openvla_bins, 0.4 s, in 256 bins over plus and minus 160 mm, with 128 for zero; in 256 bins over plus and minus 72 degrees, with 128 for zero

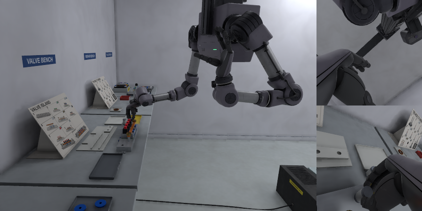R -191 94 1579, -1 97 24, -68 -18 71, 17, tips 14 30 124, 22 62 125, 5 61 125, -11 40 60, -27 37 55. L 183 -234 840, -77 -60 -19, -63 76 15, 96, tips 15 12 123, 26 -105 124, 5 -106 125, -16 -106 122, -40 -102 103. Base. Camera 545, 1 -97 -24

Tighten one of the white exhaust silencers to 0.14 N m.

128 128 129 127 168 138 6 128 128 128 128 128 128 128 128 128 128 129 127 128 129 126 128 128 128 128 128 128 255 128 128 128 128 128 128 128 128 128 128 128 128 128 128 128 128 128 128
